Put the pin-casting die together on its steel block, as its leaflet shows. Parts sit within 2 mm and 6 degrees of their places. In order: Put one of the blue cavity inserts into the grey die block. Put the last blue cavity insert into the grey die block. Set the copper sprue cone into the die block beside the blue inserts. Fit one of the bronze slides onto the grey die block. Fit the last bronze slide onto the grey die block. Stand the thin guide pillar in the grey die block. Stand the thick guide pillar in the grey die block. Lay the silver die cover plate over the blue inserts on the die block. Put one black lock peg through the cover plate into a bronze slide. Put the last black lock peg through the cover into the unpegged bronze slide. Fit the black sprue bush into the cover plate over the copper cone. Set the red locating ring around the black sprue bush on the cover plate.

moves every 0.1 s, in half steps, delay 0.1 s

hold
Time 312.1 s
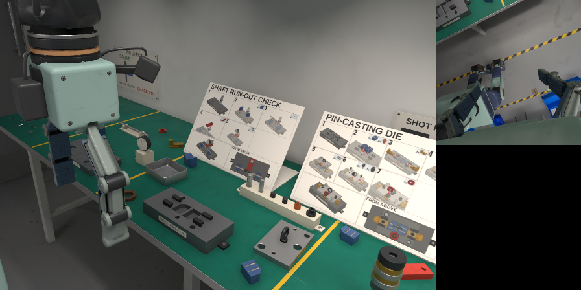C525 R465564336500600501566501425138e380477348

hold
Re497502486
Re495504476
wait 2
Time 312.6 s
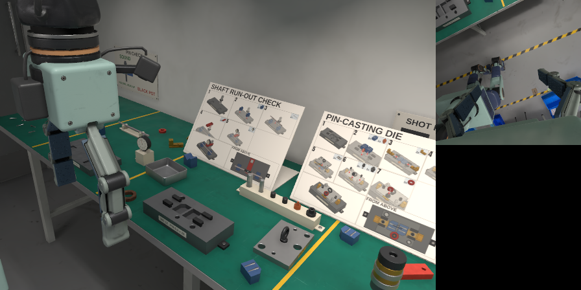C525 R465564336500600501566501425138e380477346

hold
B502499500
B511497500
B524493500
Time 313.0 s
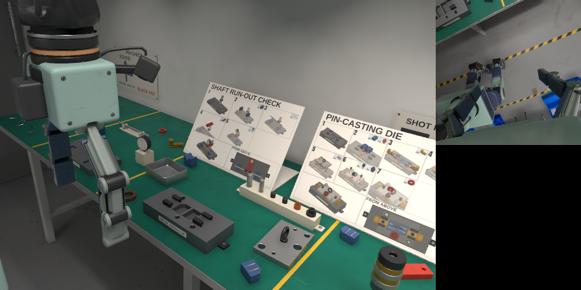C525 R465564336500600501566501425138e380477345

B537489500
B548485500
B554483500
B557483500
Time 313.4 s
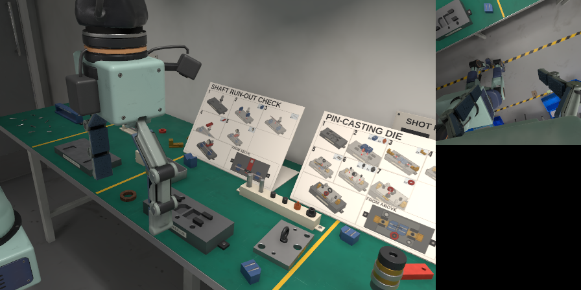C525 R479564342500600501566501425138e394477352

B556483500
B550485500
B541487500
B531491500
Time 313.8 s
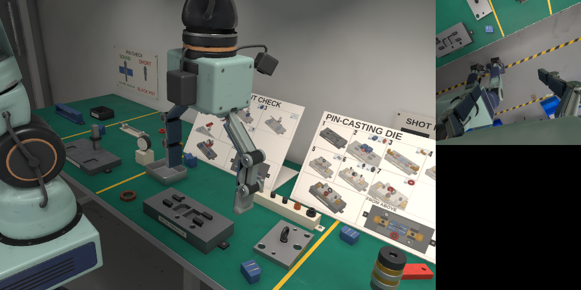C525 R503565353499600501566501425138e417477362

B517495500
hold
hold
hold
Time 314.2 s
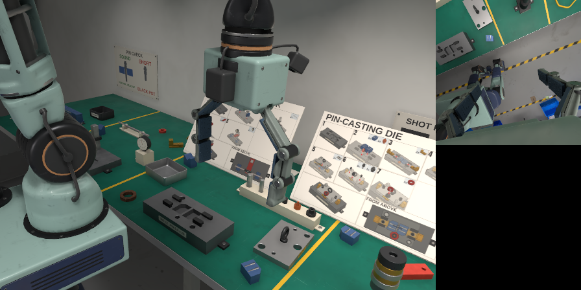C525 R511564357499600501566501425138e426477366

hold
hold
hold
R506482517500502500460
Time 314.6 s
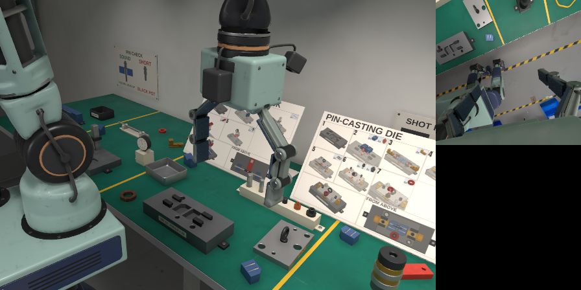C525 R510564356500600501566501425138e425477366

R517470538500506500460
R532486571500512500460
R543512599500516500460
R549532610499518498460
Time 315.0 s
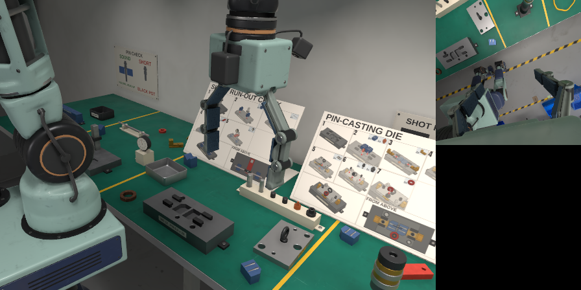C525 R514561364500600501563501422119e427477368

R546546605499516498460
R540562596500516500467
R536580585502514499500
R527600563502510499500
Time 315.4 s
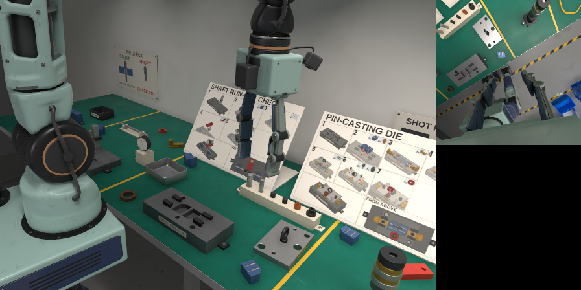C525 R524570387499600499552500415061e440476380

R516612537501506497500
R508620516503502496500
R502626504
R502622499
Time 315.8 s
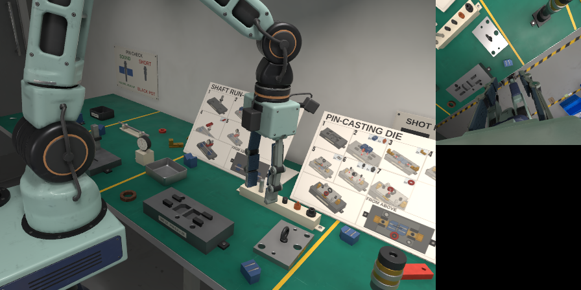C525 R528594397499600499547500412058e453478393

R499622498
R499622498
R500616496
R501592497
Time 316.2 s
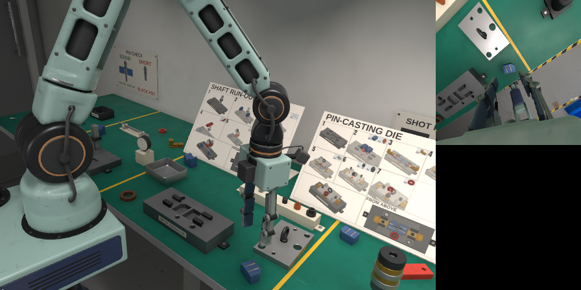C525 R528621397499600500547500412058e470485403

R499562498
R498530496
R499508498
hold
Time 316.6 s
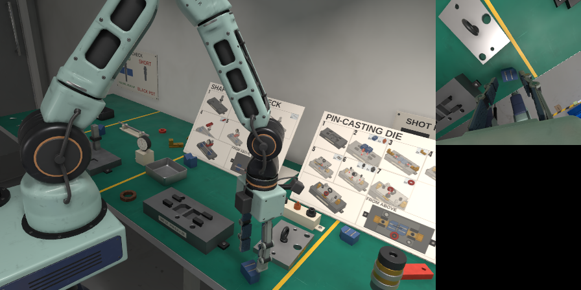C525 R528636397500600500547500412058e480492405

hold
R501516497500504500500e513510509
R500532496500508500500e525520510
R500534496
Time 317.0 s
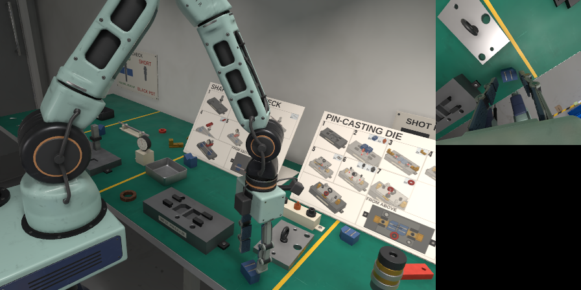C525 R527637396500600500546500411058e481492406

R499528498
R500516500
R500506500
hold
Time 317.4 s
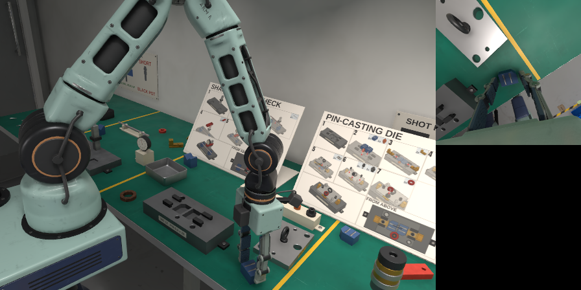C525 R528643396500600500544500410058e486496406

hold
hold
R500500500500500500474
hold
hold
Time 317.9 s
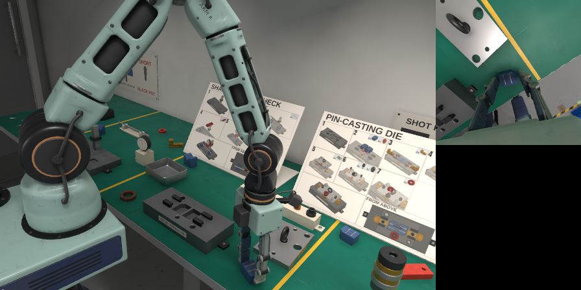C525 R527643396500600500544500410051e486496406

hold
hold
hold
R499496503
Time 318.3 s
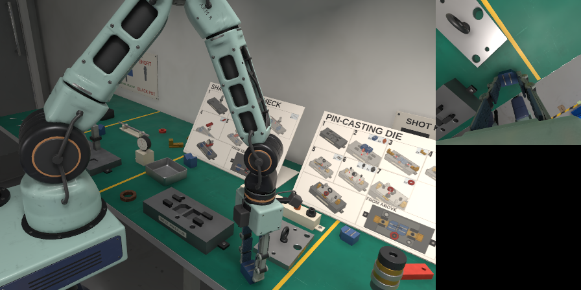C525 R527643396500600500544500410043e486496406

R496476506500504500500
R488452513500512500500
R469438536500528500500
R448436562500546500500
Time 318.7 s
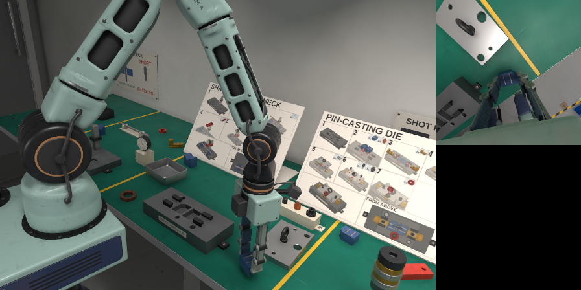C525 R526636398500600500538500407043e481493407

R436448577500558500500
R430460584501562502500
R430468584501564502500
R428468588501566502500
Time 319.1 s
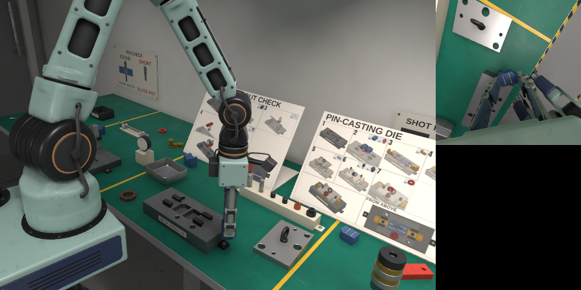C525 R512626415501600500495500400043e462485413

R428470588501564502500
R429478585501564502500e428494514
R434504578502560499500
R444532566502550499500
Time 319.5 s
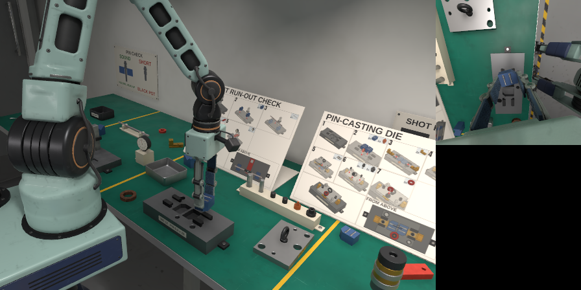C525 R496621433500600500450500414043e445483416

R467546541503530501500
R488544517501512502500
R498526501
hold
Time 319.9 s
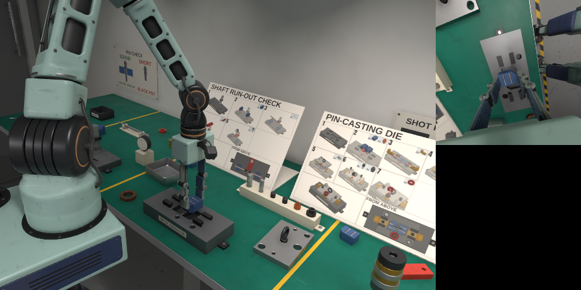C525 R490630440500600499434499425043e442487426

hold
hold
R499508494
R499516489
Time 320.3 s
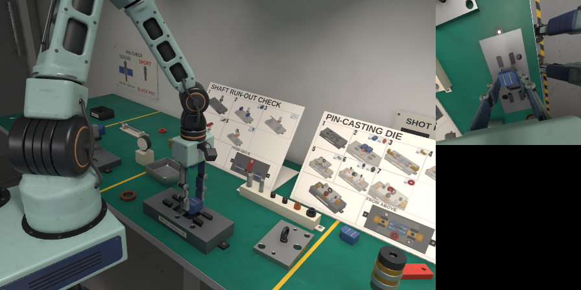C525 R490630440500600500434500425043e443487426

R500514491
R500508496
R498506501
R500504500
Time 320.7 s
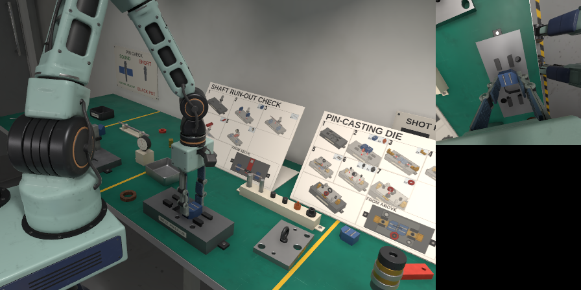C525 R490633439500600500434500425043e445488428

R500502500
hold
hold
R500510500
R500518500
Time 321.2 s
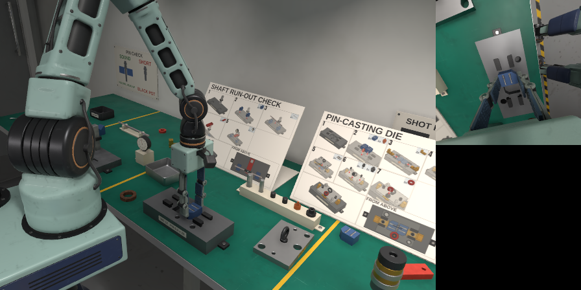C525 R490634439500600499434500425043e445489428

R500514500
hold
hold
R500504500500500500510
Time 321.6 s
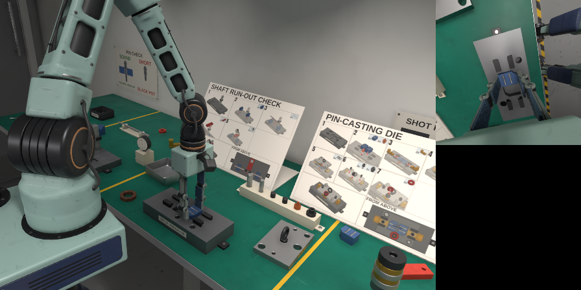C525 R490636439500600500434500425043e447490430

R500504500502500499506
hold
R499500498500500500500
R500498500
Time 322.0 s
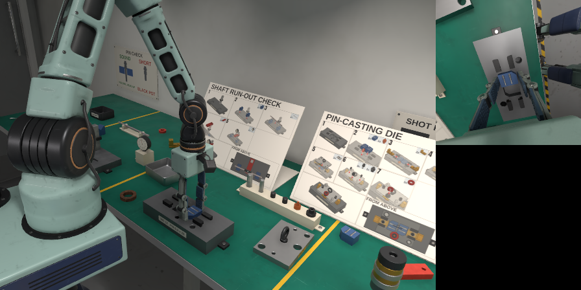C525 R490637439500600500434500425049e448490430

R500484500
R500468500
R500464500
R500470500
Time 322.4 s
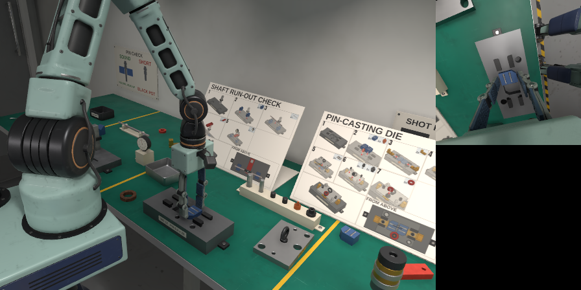C525 R490633439500600500434500425049e445488427

R500482500
hold
hold
hold
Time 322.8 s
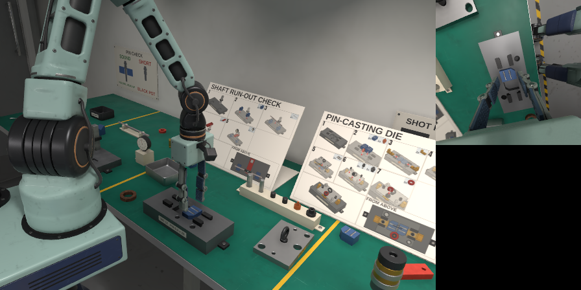C525 R490629439500600500434500425049e443486424

B499498500
B499492500
B499485500
B500482500
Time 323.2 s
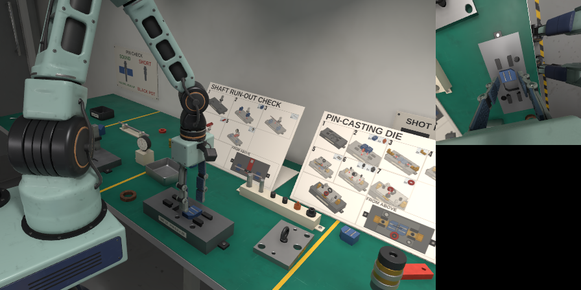C525 R491629438500600500434500425049e443486423

B500487500
hold
hold
hold
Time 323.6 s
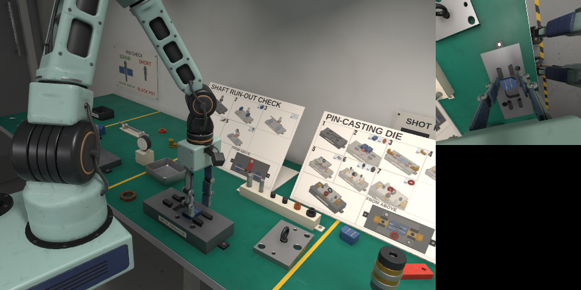C525 R494629433500600500434500425049e447486419

hold
hold
R527490500500490500509
R555482499500478500500
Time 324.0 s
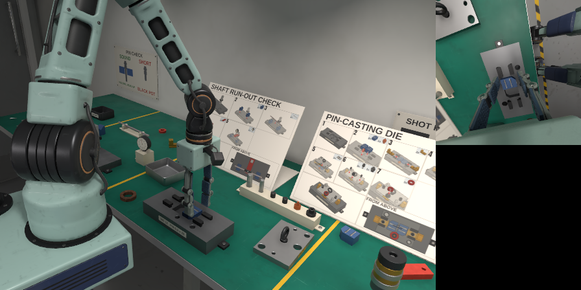C525 R494629434500600500434500425049e447486419

R589484498500466500500
R611492498500458500500
R624496498498454501500
R627500499500454500500
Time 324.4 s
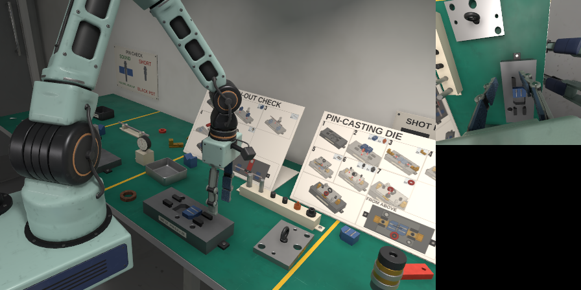C525 R512626433500600500454500411058e457489421

R627502499499452498500
R626502497501452497500
R624502498501452497500
R624502498502454499500
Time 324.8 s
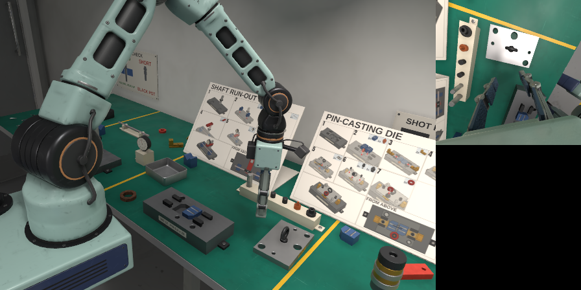C525 R539626433499600499488499401058e475498424

R623502501500454500500
R625504500501452497500e580564493
R625506500501452497500
R624508498501454497500
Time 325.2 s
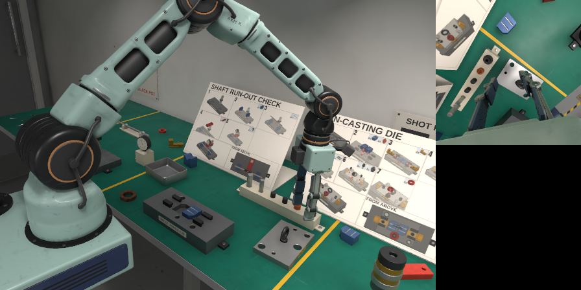C525 R566627433499600500524500403058e493510422

R620516498501456497500
R610524501501458497500
R577534502501470497500
R543536501501484497500
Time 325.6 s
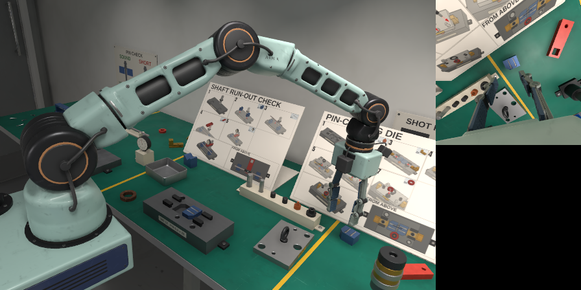C525 R592630432499600499555500416058e512531417

R517522503
R504508504
hold
hold
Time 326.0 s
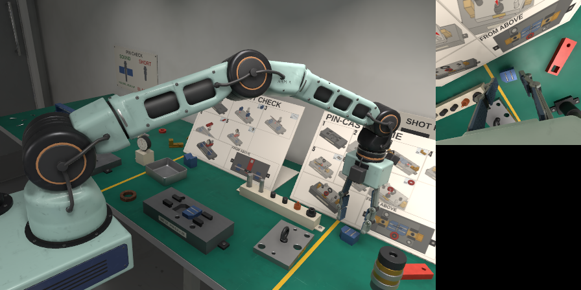C525 R598636432499600499561500421058e516540415

R500516500502496499500
R500532500502490499500
R500536500
R500530500
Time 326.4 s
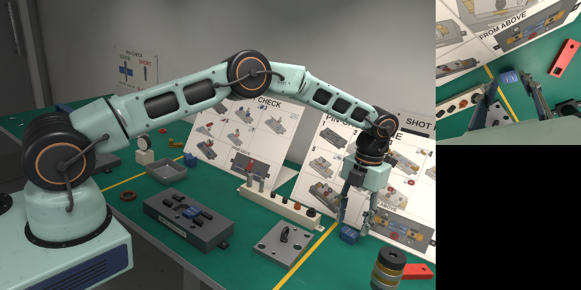C525 R598639433500600500564500423058e516540415

R500516500
hold
hold
R500500500
